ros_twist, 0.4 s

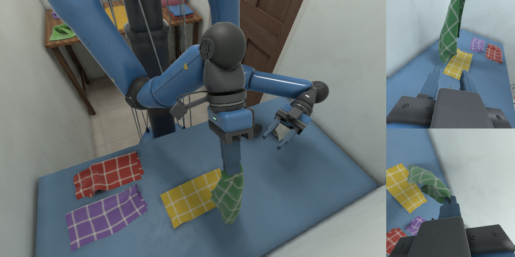R 562 43 1096, 57 -4 -82, 82 -6 57, 2. L 465 272 945, 38 -86 -35, -91 -41 0, 44. Base. Camera 694 -95 1444, -57 22 -79, 33 94 2

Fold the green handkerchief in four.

right_twist: {linear: {x: 0.000, y: 0.000, z: 0.000}, angular: {x: 0.00, y: 0.00, z: 0.00}}
right_gripper: {position: 0.000}
left_twist: {linear: {x: 0.000, y: 0.000, z: 0.000}, angular: {x: 0.00, y: 0.00, z: 0.00}}
left_gripper: {position: 0.044}
cmd_vel: {linear: {x: 0.000, y: 0.000}, angular: {z: 0.000}}
